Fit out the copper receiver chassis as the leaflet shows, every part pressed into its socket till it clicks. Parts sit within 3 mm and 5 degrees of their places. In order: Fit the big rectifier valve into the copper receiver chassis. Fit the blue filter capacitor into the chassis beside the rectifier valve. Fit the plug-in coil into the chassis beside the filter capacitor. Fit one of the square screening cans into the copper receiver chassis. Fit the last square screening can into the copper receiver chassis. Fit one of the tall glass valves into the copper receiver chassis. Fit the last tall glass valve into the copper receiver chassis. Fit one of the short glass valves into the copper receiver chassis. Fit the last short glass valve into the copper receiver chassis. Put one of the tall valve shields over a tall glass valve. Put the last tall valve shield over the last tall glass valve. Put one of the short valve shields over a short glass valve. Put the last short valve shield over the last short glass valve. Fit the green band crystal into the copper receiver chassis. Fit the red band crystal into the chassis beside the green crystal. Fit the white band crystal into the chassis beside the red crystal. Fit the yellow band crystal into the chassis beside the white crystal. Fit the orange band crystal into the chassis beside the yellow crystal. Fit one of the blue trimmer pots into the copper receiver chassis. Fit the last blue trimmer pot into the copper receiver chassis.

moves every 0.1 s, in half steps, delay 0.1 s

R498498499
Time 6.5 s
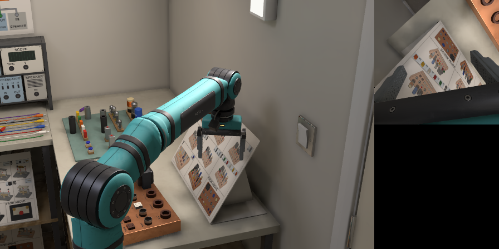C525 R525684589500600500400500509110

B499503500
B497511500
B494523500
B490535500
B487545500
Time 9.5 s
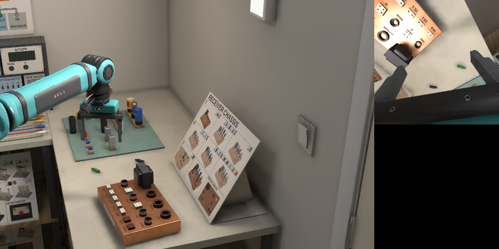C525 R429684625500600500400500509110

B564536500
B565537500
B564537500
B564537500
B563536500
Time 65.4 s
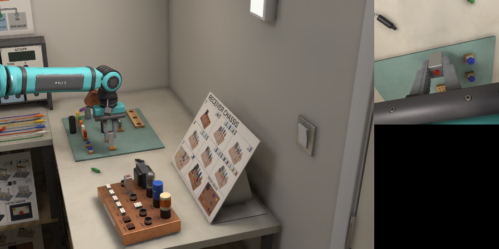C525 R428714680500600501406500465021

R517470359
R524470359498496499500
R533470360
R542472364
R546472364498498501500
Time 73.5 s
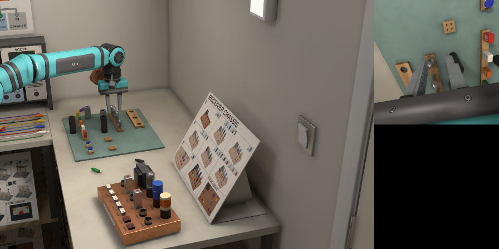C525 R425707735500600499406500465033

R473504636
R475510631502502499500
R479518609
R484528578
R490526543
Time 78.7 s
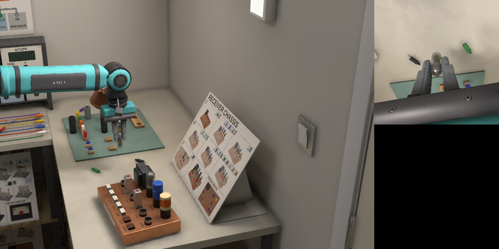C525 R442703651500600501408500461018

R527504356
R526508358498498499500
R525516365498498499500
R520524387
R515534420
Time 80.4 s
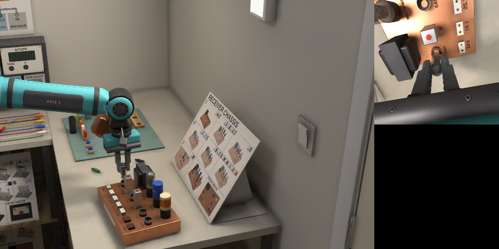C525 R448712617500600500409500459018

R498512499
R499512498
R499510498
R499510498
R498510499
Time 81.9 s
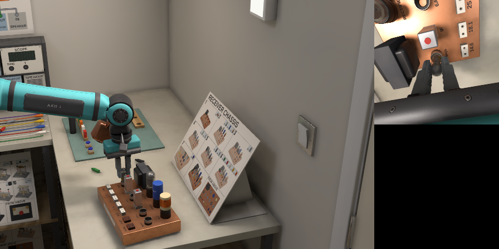C525 R448716618500600500409500459018

hold
hold
hold
R498498499499500498515
hold
hold
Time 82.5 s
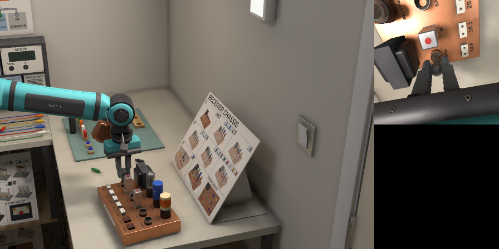C525 R448716618500600500409500459033

R498498499502500499500
R498496499
R498484501
R495468506
R489460533
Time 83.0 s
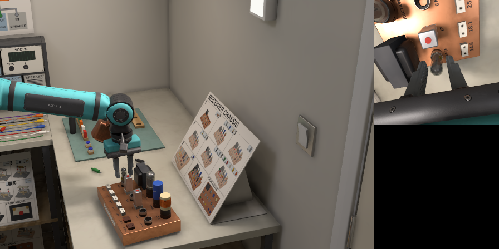C525 R448715618500600500409500459033

R479460567
R470470601500502500500
R464480620
R462488629500502500500
R461492633
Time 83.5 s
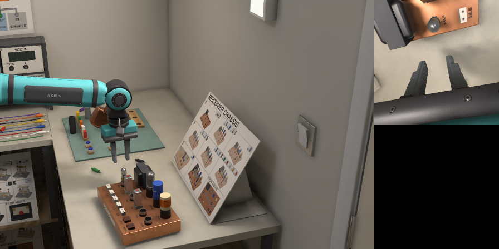C525 R443709637500600500408500460033

R459494634502502499500
R459496634
R459496634502502501500
R460496636502502501500
R460496636
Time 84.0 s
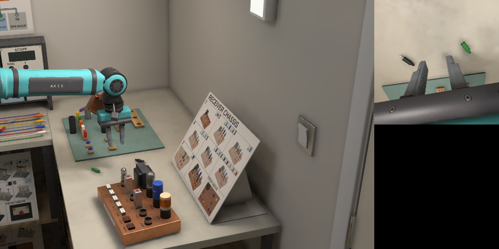C525 R435709665500600499408500461033

R460496636502502499500
R460496636
R462496635502504501500
R464496635
R466498636
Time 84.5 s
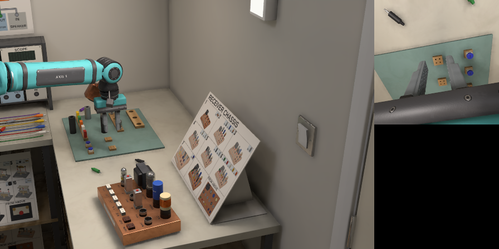C525 R428708692500600500407500463033

R471496637502502499500
R478496639
R486496638500502500500
R492498638
R495498640502504501500
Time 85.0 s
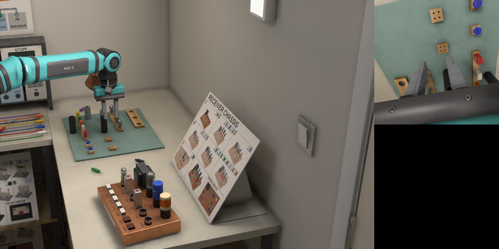C525 R424708721500600499407500464033

R497498639
R499502634
R501510627502502499500
R499520601
R498528568
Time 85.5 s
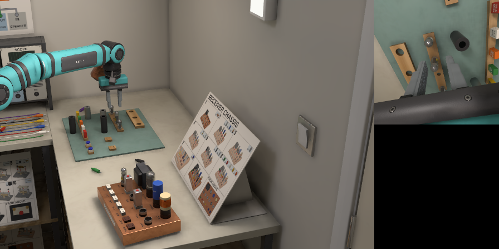C525 R424710748500600500406500466033

R496524535
R498512513
R499504504500500500500
hold
hold
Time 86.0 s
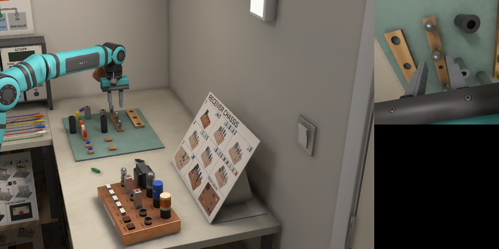C525 R424713752500600500406500466033

hold
R497506497
R497520497
R499538496
R499550498
R499550498
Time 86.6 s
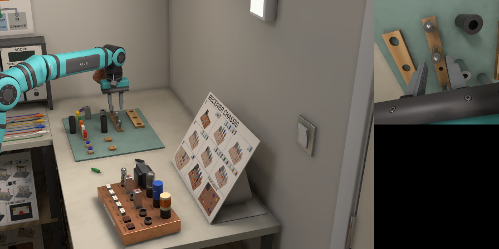C525 R424717752500600500406500466033

R498540499
R497524497
hold
hold
hold
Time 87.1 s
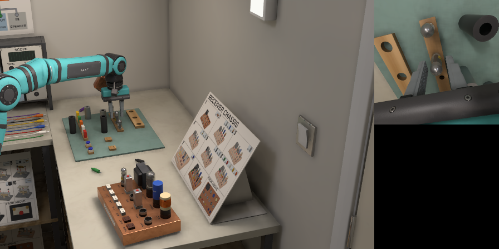C525 R424724752500600500406500466033

hold
R498498499500500500481
hold
hold
hold
R499486498
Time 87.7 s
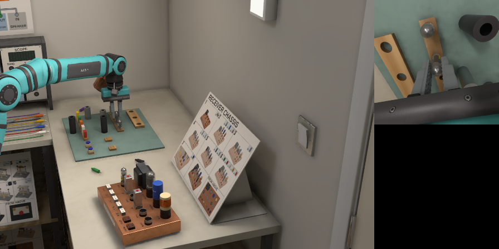C525 R424724752500600500406500466018

R499468498500500500494
R500440492
R499410482
R501398456
R504400425
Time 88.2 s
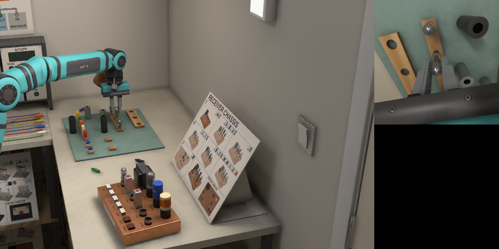C525 R424715751500600500406500466018

R508422395500498500500
R509446374
R510470361
R510482357500498500500
R510486355
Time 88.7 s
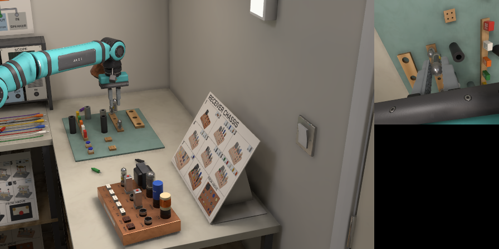C525 R427702728500600500406500465018

R512486354499498498500
R514488355
R519488356
R523488357498498501500
R528488358
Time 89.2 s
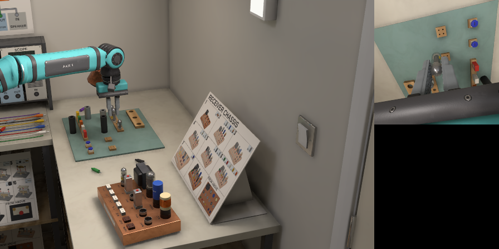C525 R430700699500600501407500464018

R532488358
R536486359499498498500
R541488360
R543486359
R543488359498498499500
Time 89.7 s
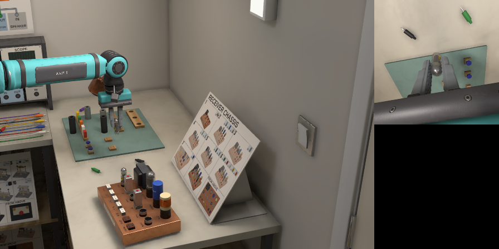C525 R437698671500600501407500463018

R543488359
R543488359
R543488359
R543488359498498501500
R543488359
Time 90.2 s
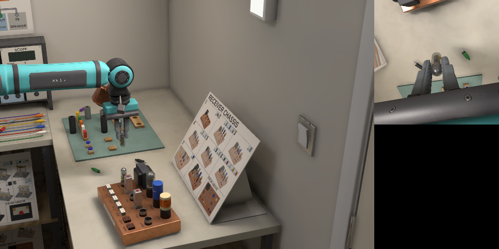C525 R446696642500600501408500462018

R543488359
R545488359
R545486359498498499500
R545486359
R543488359
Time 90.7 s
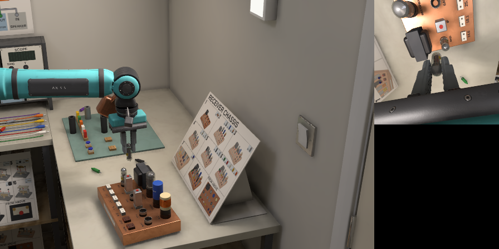C525 R455694614500600501408500461018

R543490359
R543496361498498499500
R542512364
R538538378
R531570403
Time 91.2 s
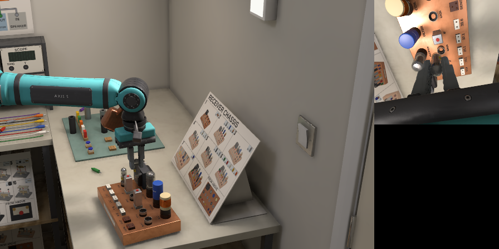C525 R464694586500600500409500459018

R520584435500498500500
R510582464
R504560484
R500532494
hold
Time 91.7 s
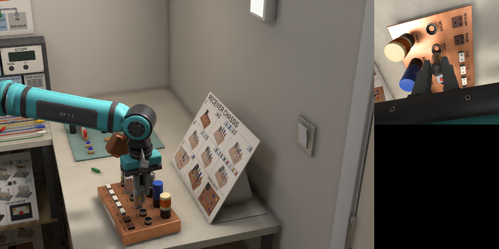C525 R467709576500600500409500459018

hold
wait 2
R498500499
R498504499
R498508499
R498510499
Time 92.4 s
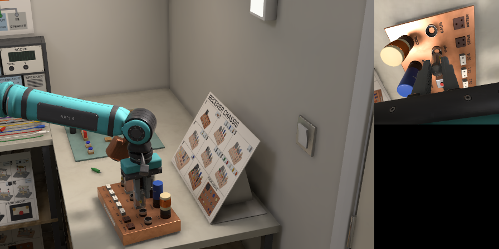C525 R467711575500600500409500459018

R498512499
R498512499
R499510498
R499510498
R499510498
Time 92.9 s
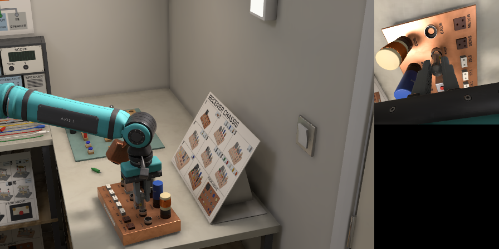C525 R467713575500600500409500459018

R498512499
R498512499
R498514499
R499516498
R499518498
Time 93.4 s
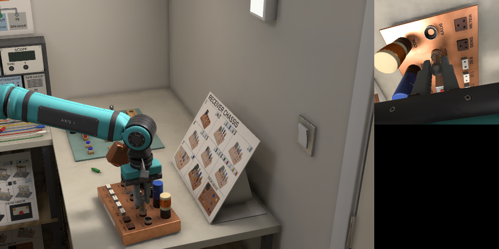C525 R467715575500600500409500459018

R499522498
R498524499
R498524499
R498498499
hold
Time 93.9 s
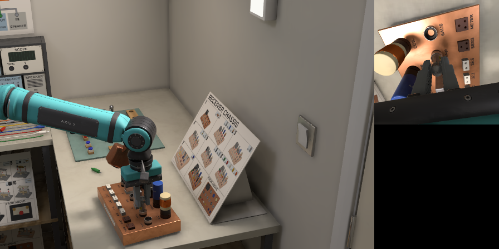C525 R467716575500600500409501459018

hold
hold
hold
hold
R498498499500500500516
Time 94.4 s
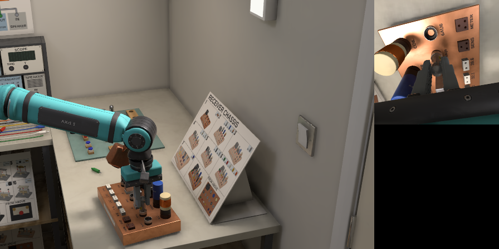C525 R467716575500600500409500459018

hold
hold
hold
R498488501
R498470501
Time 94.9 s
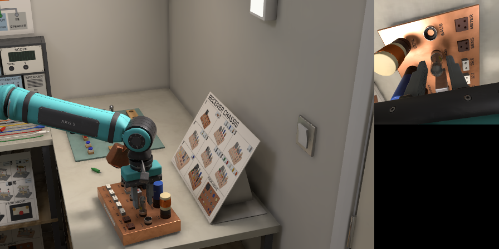C525 R467716575500600500409500459034

R491452519
R482440550
R471446584499502498500
R461462612
R457482626500502500500
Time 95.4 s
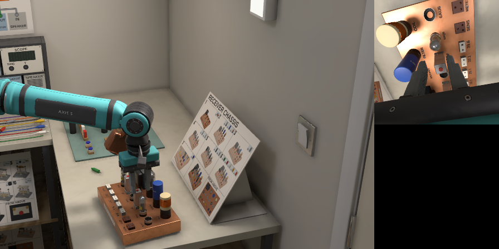C525 R464707587500600500409500459034

R455492633
R454498636
R454500636502502499500
R452500638
R452498638
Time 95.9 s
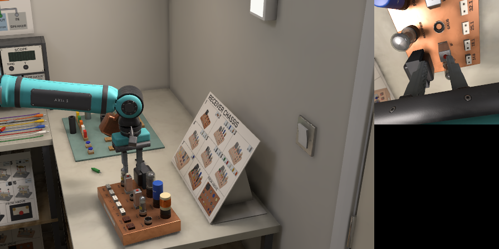C525 R455706615500600499408500460034

R452500638
R454500636502502501500
R454500636
R454500636
R452500638
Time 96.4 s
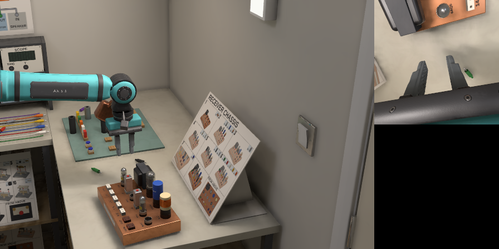C525 R446706643500600499408500461034

R452500638502502499500
R452500638
R454500637
R454500637
R454500637502502501500
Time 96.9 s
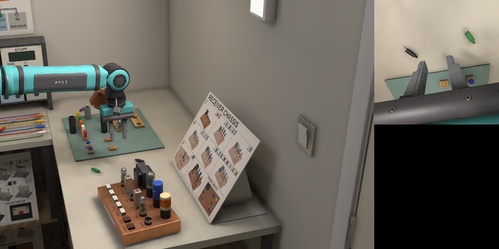C525 R437707671501600499407500462034

R452500638
R452500638
R454500637
R456500637502502499500
R459500640
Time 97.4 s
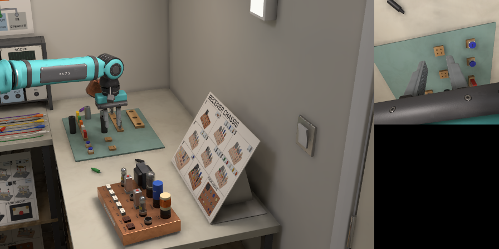C525 R428707699500600499407500463034

R462500641
R466500642
R472500642
R476500641502502501500
R479500642
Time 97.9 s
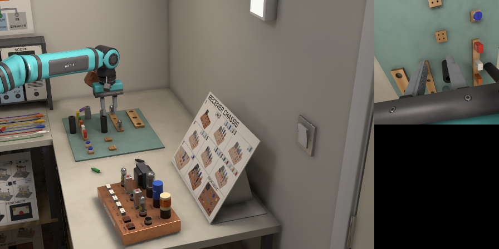C525 R421707728500600499407500464034

R479500644
R479500644
R481502644500502500500
R481502642
R481510637
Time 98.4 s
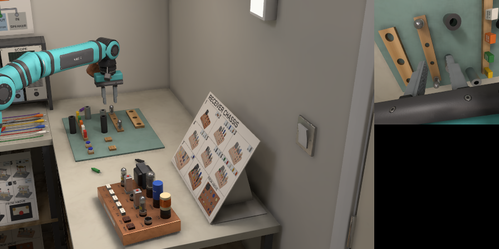C525 R418708758500600499406500466034

R481524629
R485538603502502499500
R489548568
R493540533
R495524512
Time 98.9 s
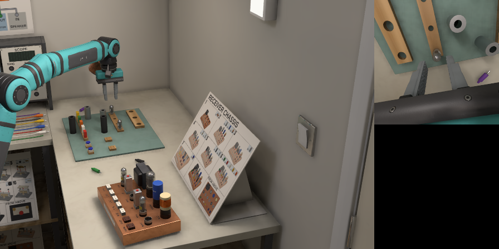C525 R415715778500600499406500467034

hold
hold
hold
hold
R498508499
R498520499
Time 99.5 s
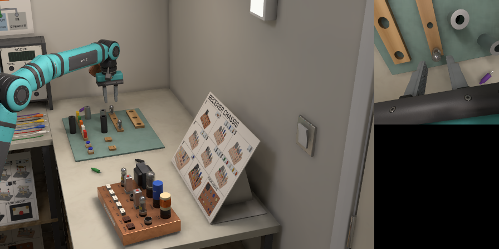C525 R415717778500600500406500467034

R498536499
R498546499
R498546499
R498538499
R498522499
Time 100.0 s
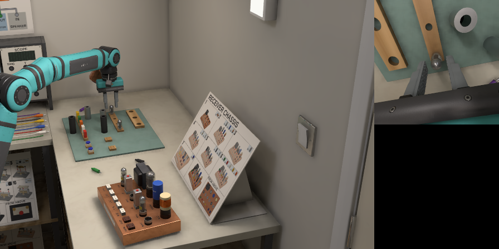C525 R415726778500600500406500467034

hold
R499500498
hold
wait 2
R498496499500500500480
hold
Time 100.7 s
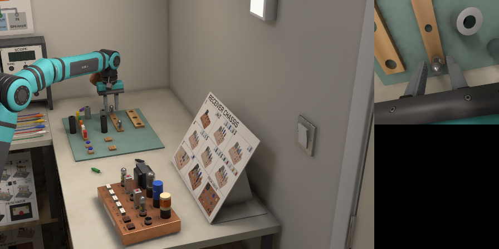C525 R415728778500600500406500467034

hold
hold
R498486499
R498468499500500500494
R500440492
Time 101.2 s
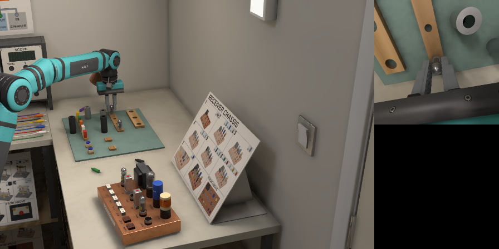C525 R415726778500600500406500467018

R502410480
R509396453500498500500
R516400424
R524422392500498500500
R528448372
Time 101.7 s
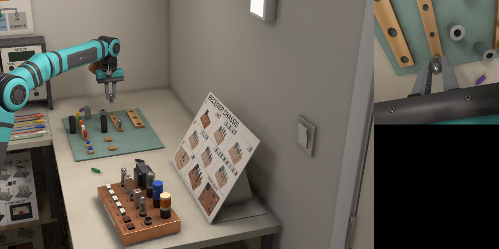C525 R418708768500600500406500466018

R529470362500498500500
R531482357
R531486357
R531488355
R531488355499498498500
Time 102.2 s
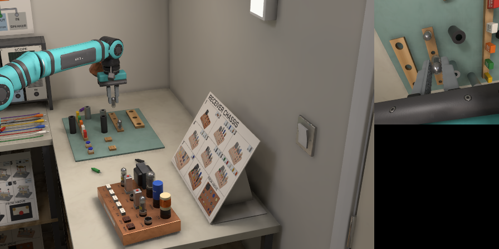C525 R424704740500600501406500465018

R531488355
R531486355
R531486357498498501500
R531486357
R533488356498498501500
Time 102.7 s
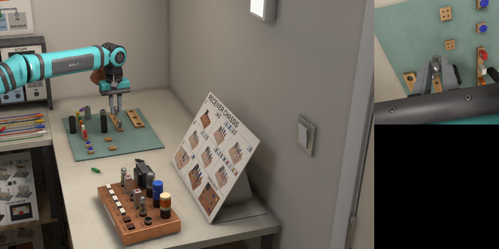C525 R431702710500600501407500463018

R533488354
R532488352
R531488355
R531488355498498499500
R531486357
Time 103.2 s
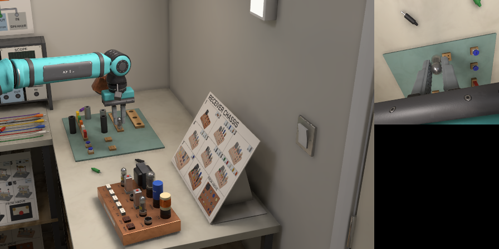C525 R438700681500600501407500463018

R533486354
R533486354
R533488354500498500500
R531488355
R533488354
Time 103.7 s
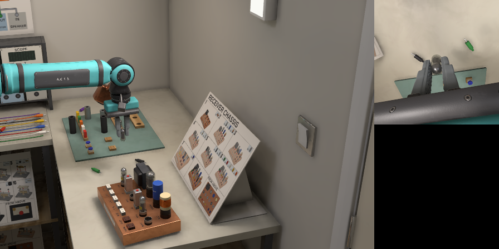C525 R445699652499600501408500461018

R533488354498498499500
R533488354
R533488354
R533488354
R533496356498498499500
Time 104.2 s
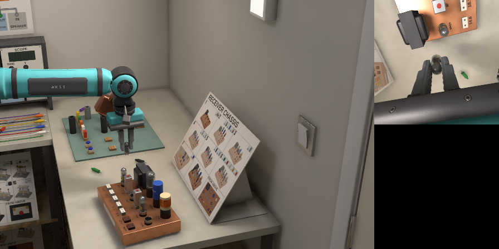C525 R451697622500600501408500460018

R532510358
R528536372
R523568397
R516586430
R509582462
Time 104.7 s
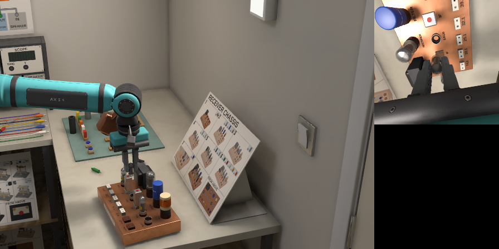C525 R457705599500600500409500459018

R503560482500498500500
R498532494
hold
R498502499500500500500
hold
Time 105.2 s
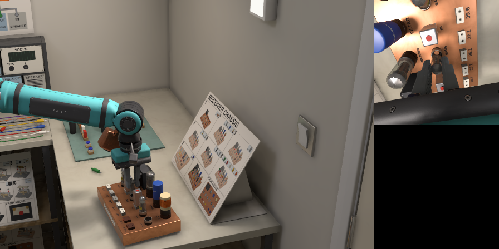C525 R458713597500600500409500459018

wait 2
R497502497
R497506497
R499510498
R499510498
R499510498
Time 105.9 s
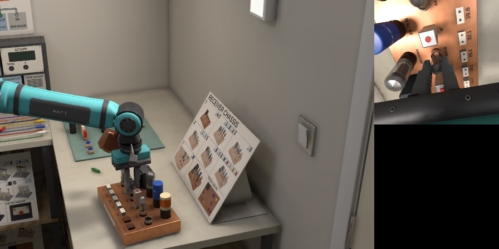C525 R458715597500600500409500459018

R498510499
R498510499
R498512499
R498512499
R498512499
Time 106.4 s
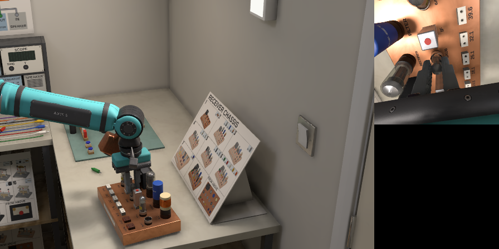C525 R458718597500600500409500459018

R498512499
R498514499
R498518499
R498520499
R498522499
